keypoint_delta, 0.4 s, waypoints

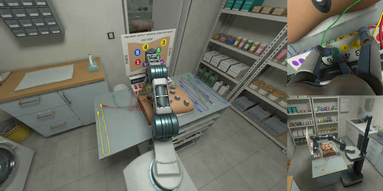R 69 593 761, 5 100 0, -72 4 70, 4, tips 0 -11 156, 98 0 156, 0 12 157, -97 0 156. Base. Camera 1570, 0 71 70, 100 0 0

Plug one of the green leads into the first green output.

R501516501498499502504499496t500522486i500500500m500465475r500500500 B500500500
